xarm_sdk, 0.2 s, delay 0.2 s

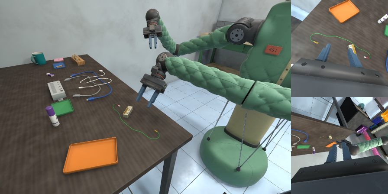R 542 -557 248, 48 54 -69, -65 75 14, 18. L 818 -329 90, 70 7 -71, 15 -99 5, 55. Camera 1161 53 454, -57 -61 -55, -74 67 1
right.set_servo_cartesian([541.8, -556.7, 248.4, 168.6, 45.1, -147.0])
right.set_gripper_position(136)
left.set_servo_cartesian([818.0, -329.0, 89.6, 176.0, -44.4, 11.4])
left.set_gripper_position(424)

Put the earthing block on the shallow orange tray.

right.set_servo_cartesian([551.2, -554.7, 243.0, 169.6, 43.9, -144.4])
left.set_servo_cartesian([827.7, -402.8, 62.4, 179.4, -42.1, 22.5])
